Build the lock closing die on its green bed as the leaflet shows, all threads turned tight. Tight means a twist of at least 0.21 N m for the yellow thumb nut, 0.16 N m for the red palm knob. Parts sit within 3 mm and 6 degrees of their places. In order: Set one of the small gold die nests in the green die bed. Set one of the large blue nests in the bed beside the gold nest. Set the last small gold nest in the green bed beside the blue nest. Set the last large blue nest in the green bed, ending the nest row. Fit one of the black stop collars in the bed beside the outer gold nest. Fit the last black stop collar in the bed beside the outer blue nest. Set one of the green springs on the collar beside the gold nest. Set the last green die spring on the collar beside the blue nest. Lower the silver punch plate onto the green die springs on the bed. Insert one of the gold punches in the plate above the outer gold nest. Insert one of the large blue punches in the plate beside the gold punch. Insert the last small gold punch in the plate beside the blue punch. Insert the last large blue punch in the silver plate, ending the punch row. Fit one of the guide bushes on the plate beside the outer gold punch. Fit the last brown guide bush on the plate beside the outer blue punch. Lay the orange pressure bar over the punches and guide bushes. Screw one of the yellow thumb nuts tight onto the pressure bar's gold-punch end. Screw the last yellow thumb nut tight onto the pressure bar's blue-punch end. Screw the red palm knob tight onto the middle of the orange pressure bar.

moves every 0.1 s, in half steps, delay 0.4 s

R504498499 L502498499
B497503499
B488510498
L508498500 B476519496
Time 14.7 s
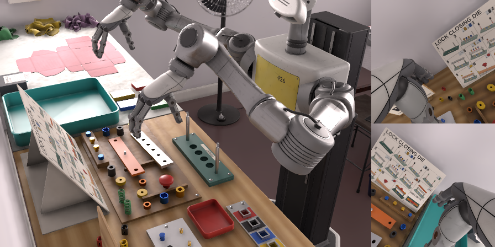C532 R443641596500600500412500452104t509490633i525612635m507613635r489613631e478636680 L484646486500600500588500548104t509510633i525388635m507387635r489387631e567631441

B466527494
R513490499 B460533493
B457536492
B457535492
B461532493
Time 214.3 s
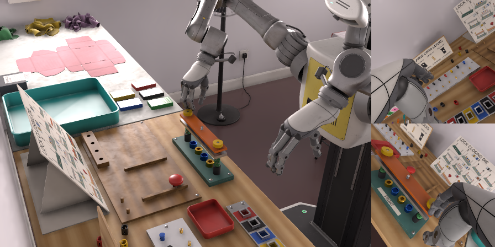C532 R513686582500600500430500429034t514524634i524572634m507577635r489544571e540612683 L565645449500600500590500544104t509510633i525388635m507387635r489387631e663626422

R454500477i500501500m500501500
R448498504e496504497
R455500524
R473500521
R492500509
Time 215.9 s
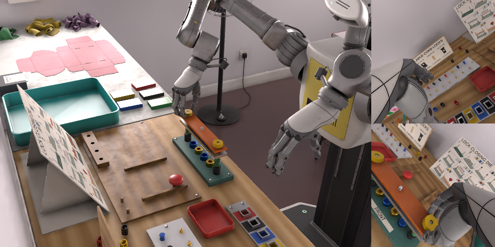C532 R504687572500600500430500428033t515526634i525575635m507575635r489544571e532609673 L565646448500600500590500544104t509510633i525388635m507387635r489387631e663626422

Rt501508499i500497499m500497499
Rt502522494i499491497m499491496r500500497
Rt504534488i498485494m499486492
R504498501500520500500t503527491i498488496m499488494r500500497
R504498501500556500500t502525492r500500497
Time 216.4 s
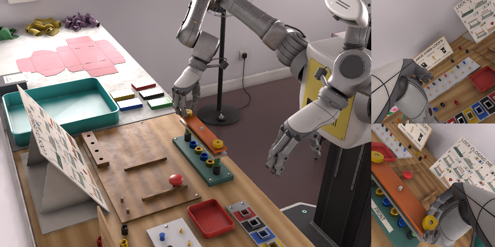C532 R504687572500600500430500428027t515526634i525569636m507569636r489544571e532609673 L565646448500600500590500544104t509510633i525388635m507387635r489387631e663626422

R502498498502580500500t502528490i497485495m499487494r500500497
R502498498502588500500t503531488i497483494m499485493r500500497e468460410
R502498498502588502500t503533487m500484493r500501497
R502498498502588502500t503533487i498483493r500501497
R502498500502590500500t503533487m500485493r500501497e473476395
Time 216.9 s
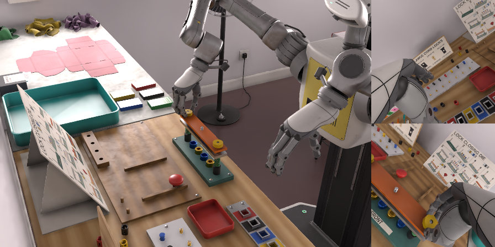C532 R505687572501600500418500443022t515530634i526569635m507568635r489544568e531607669 L565646448500600500590500544104t509510633i525388635m507387635r489387631e664626422

R502498498502590500500t503533487i497483494r500501497
R500498498502590500500t503534487
R500498500502590500500t503534486i497484494m498483492r500501499e483502419
R504498503502590500500t503532487i497486495r500501499
R506498503500588500500t502532487m498481492
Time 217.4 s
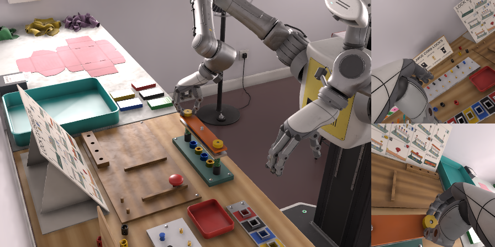C532 R505687572501600500401501513022t515530634i526568635m508568635r489545563e524599645 L565646448500600500590500544104t509510633i525388635m507387635r489387631e663626422

R506498503500574500500t502532487i497487495m498480491
R506496503500552500500t502531488
R507498503500538498500t502531488e495506483
R507498503500532498500t502531487
R504498503500492500500t502532487
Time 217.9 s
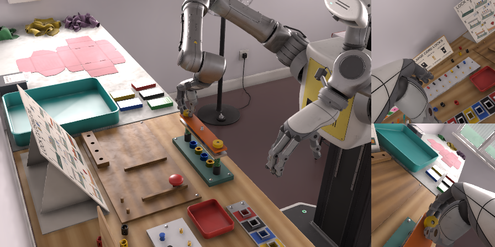C532 R504687572500600500451500587021t515531633i526566635m508571635r489546560e519600626 L565646448500600500590500544104t509510633i525388635m507387635r489387631e664626422

Rt502532487
Rt502532488
Rt502531488
R504498503498502500500t502531488
R506498503498504500500t502532488
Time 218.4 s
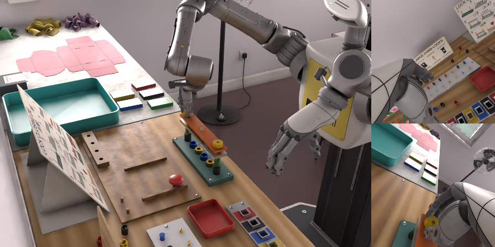C532 R504687572500600500479500598021t515531633i526565634m508571635r489546560e518601623 L565646448500600500590500544104t509510633i525388635m507387635r489387631e664626422

R506498503500516500500t502532488
R506498501500530500500t502532487
R508498502500534500500t502532487
R509498504498534500500t502532487m498478490
R509498504498536500500t502532487i497488496
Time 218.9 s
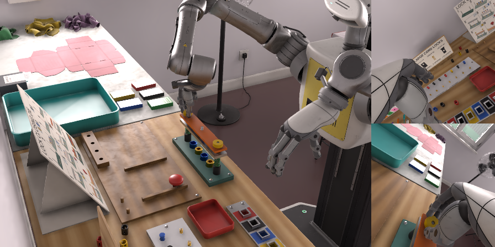C532 R504687572500600500472500596021t515531633i526565634m507571635r489546560e518601624 L565646448500600500590500544104t509510633i525388635m507387635r489387631e664626422

R510498502500534500500t502532487
R510498502500522498500t502532487
Rt502534487i496487495m498475489
Rt504535486i496486495m498478491
Rt504535486
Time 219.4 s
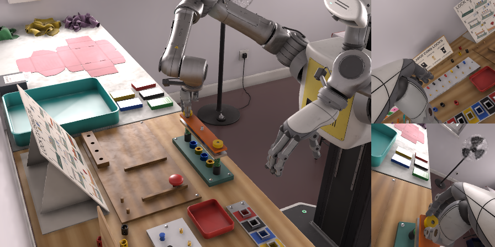C532 R504687572499600500501500600021t515531633i527565634m508572635r489546560e517603622 L565646448500600500590500544104t509510633i525388635m507387635r489387631e664626422

R504496501500500500500t504535486
Rt504534486
R508498502t504534486m499477491
Rt504534486
R502498502500500500500t504534486
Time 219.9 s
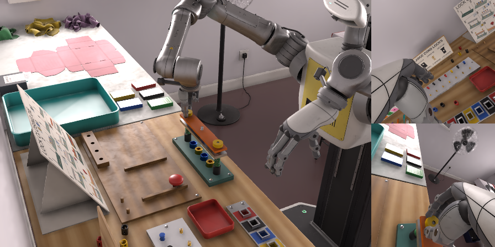C532 R503687572499600500510500600019t516532633i527563634m507572636r489546560e516604622 L564646448500600500590500544104t509510633i525388635m507387635r489387631e664626422

Rt503534486
Rt503533486m501477490
Rt503533486
R502498502500500500500t503533486
Rt503534486
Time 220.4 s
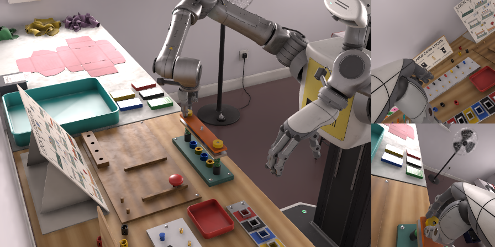C532 R503687572499600501510499599017t516533633i526562634m505572636r489546560e516604621 L565646448500600500590500544104t509510633i525388635m507387635r489387631e664626422

Rt503534486i497489495
Rt503534486
Rt503534486
R506498501498500500500t501518495i499494498m499488496
R514498501496502499500t500501500i501500500m500499500
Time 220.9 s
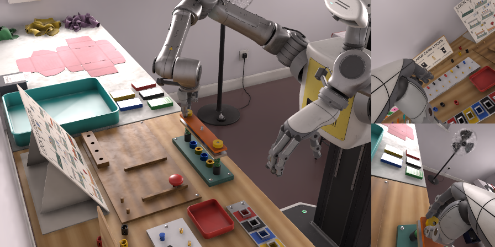C532 R503687572499600502510498599018t516533633i525562634m508572636r489546560e516604621 L565646448500600500590500544104t509510633i525388635m507387635r489387631e664626422

R518498501t500499500m500501500
Ri499500500
R514498501500502498500i499500500
Rt500500499i499501500m500501500
Rt499496499i499505499m500504499r500500501
Rt499492500i498513500m499507499r500498505
Rt498489501i498518500m499508499r500499506
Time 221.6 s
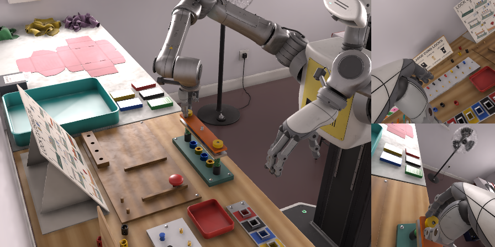C532 R503687572499600500511500599022t515531634i527564635m508574637r489546560e516604622 L564646448501600500590500544104t509510633i525388635m507387635r489387631e664626422

Rt499494501i497515500m499504500r500499506
Ri500505500m500500499r500499506
Ri500499501m500498500r500499505
Rt500501500
R499500504m500499500
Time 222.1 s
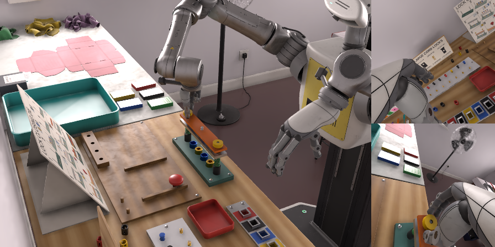C532 R505686572500600501512500599039t514523634i526576635m507581636r489545564e516604622 L565646448500600500590500544104t509510633i525388635m507387635r489387631e664626422

R497500504
hold
hold
R502500502
R502496502t500499500i500501500m500501500
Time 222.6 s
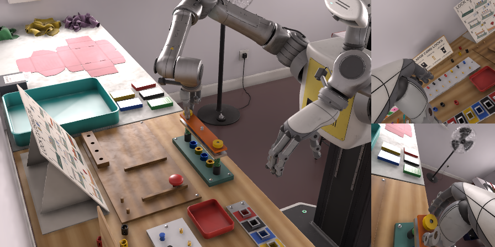C532 R505687572500600501512499599043t514521634i525581636m507580636r489544571e516605622 L565646448500600500590500544104t509510633i525388635m507387635r489387631e664626422

R502478500t499495500i500504500m500505500
R501460496498496502500t499492500i500508500m500508500
R497462473498470500500m500507500e522462470
R493476444500442500500e524462441
R491494423502426502500e513482435
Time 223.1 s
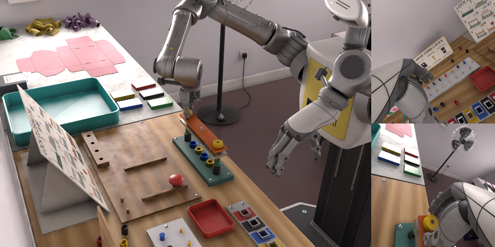C532 R504686572500600501512499599044t514521634i525581636m507581635r489544571e516605622 L565646448500600500590500544104t509510633i525388635m507387635r489387631e664626422

R487512418500418500500e505498442
R487520418498414500500
R489522418498414502500
R490522417498414502500
R490522415498414502500
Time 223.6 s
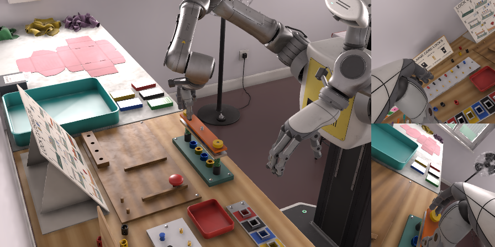C532 R502680558500600500468500595059t512514634i525588636m507588635r489544571e520597613 L565646448500600500590500544104t509510633i525388635m507387635r489387631e664626422

R490522417498414502500
R490522417498414500500
R490526417496414499500
R489532420496418499500
R490546437496434501500
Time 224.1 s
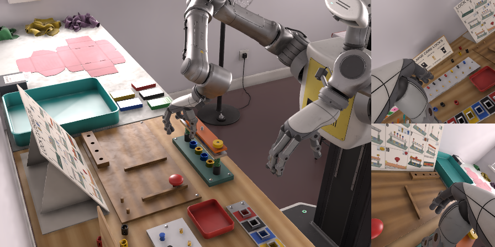C532 R499686537501600501413500549059t512514634i525589636m507588635r489544571e520599603 L565646448500600500590500544104t509510633i525388635m507387635r489387631e663626422

R492560456496452501500
R497558475496472499500
R500544492496488499500
R502528500
R502516502
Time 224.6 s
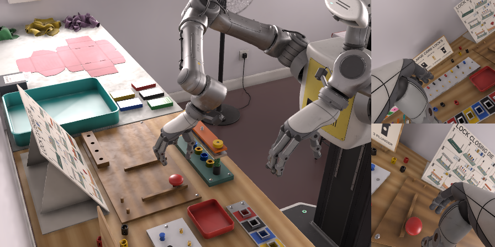C532 R496697514501600502404501472059t512513634i525589636m507588635r489544571e516609601 L565646448500600500590500544104t509510633i525388635m507387635r489387631e663626422

hold
hold
hold
R501500504
Rt501503500i500499500m500499500
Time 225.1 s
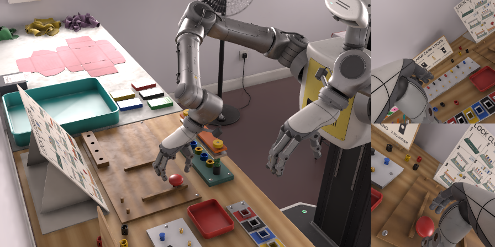C532 R495706512501600500407501463059t512513634i525589636m507588635r489544571e513616599 L565646448500600500590500544104t509510633i525388635m507387635r489387631e664626422

R500508502t501507500i500496500m500495500
R500518500
R502522500500500502500t501505500i500495500m500495500
R502520502t501504500i500495500m500495500
R502514502i500494500m500495500
R501506504t500499500i500494500m500495500
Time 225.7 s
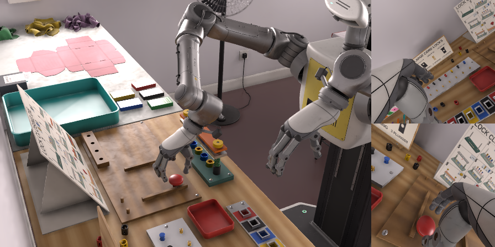C532 R495707512501600500407501463055t513516634i525587636m507587635r489544571e513616599 L565646448500600500590500544104t509510633i525388635m507387635r489387631e664626422

Ri500494500m500499500
R502500502t500498500i500493500m500501500
Rt500501500i500498500m500499500
Rt501508499i500498499m500496499
Rt501515498i500496499m500493499r500500497
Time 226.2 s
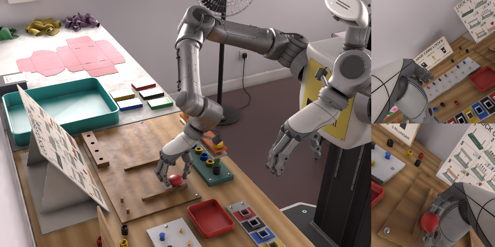C532 R495712512500600500407500463042t514520634i525578636m507579635r489544571e512619598 L565646448500600500590500544104t509510633i525388635m507387635r489387631e664626422

Rt501517497i499493498m500493498
Rt501514497r500500497
R504496503t501510498r500500497
Rt501510499m500494499r500500497
Rt501511499r500500497
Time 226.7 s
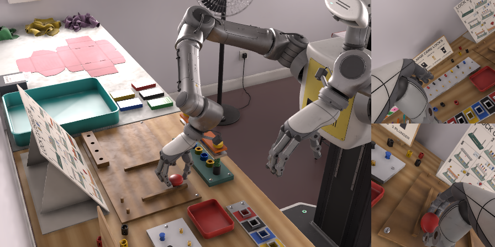C532 R495712512500600500407500463039t514522634i526576636m507578635r489544569e512619598 L565646448500600500590500544104t509510633i525388635m507387635r489387631e664626422

Rt501511498i500494499m500495499r500501497
Rt501512498r500501497
R501488504
R501470504t501511498r500501498
R504446509
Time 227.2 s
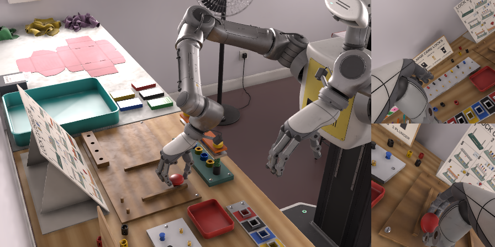C532 R496712512500600500407500463039t514521634i525575635m507577635r489544565e512619598 L565646448500600500590500544104t509510633i525388635m507387635r489387631e664626422

R513424519
R521416537t501511498r500501499
R532426557t501513498e515448558
R539436571t501514498i499493499m499494498e518450567
R544444580t501516497i499492498m499493498e516458574
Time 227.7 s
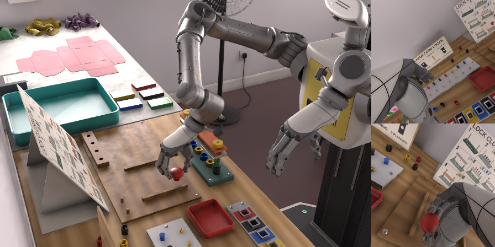C532 R496703513500600500407500463039t514521634i526576636m507577635r489546561e513615600 L565646448500600500590500544104t509510633i525388635m507387635r489387631e664626422

R545448582t501516497e518464577
R545450582t501516497e522468578
R542452577t501516497e524474576
R538458568t501516497e522480567
R530474555t501516497e517488550
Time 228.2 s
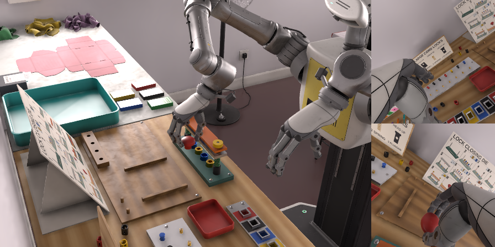C532 R505687527500600499407499463038t514522634i526576636m507577635r489547560e518601617 L565646448500600500590500544104t509510633i525388635m507387635r489387631e664626422

R519496536t501516497
R510510520t501516497
R504514509t501511498i499494499m500495498
R502510502t501511498
Rt501511498
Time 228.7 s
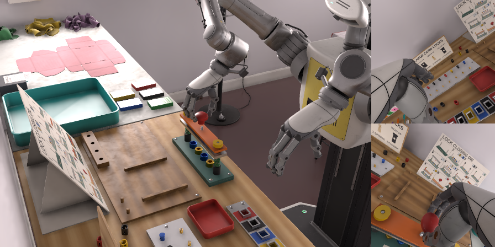C532 R516675547500600499407499463038t514522634i526575635m506577635r489547560e524594637 L565646448500600500590500544104t509510633i525388635m507387635r489387631e664626422

Rt501511498
hold
hold
R502500502
R502504502500502498500
R502506502
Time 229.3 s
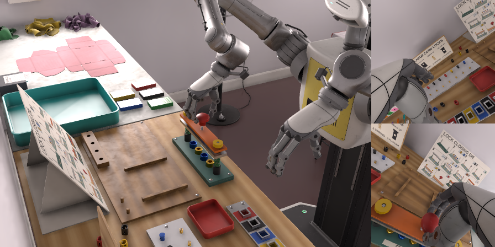C532 R516678548500600500407500463039t514521634i526575636m507577635r489547560e524595638 L565646448500600500590500544104t509510633i525388635m507387635r489387631e664626422

R502506502
R502506502
R502506502
R502506502
R502506502
R502506502
